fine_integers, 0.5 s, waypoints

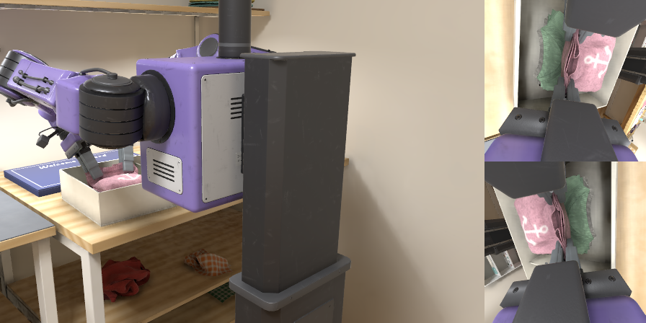R 527 -27 77, -48 25 -84, 87 -1 -50, 9. L 529 67 77, -49 -23 -84, -87 2 50, 7. Base. Camera -612 601 455, 70 -66 -27, -68 -73 1
52719,-2695,7698,-19053,-17559,2533,854,52894,6665,7737,18789,-17941,-2746,731,0,0,0

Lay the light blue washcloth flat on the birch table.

54531,-2763,7998,-19709,-18244,1521,2354,54680,6640,7913,19156,-18757,-1613,2434,0,0,1
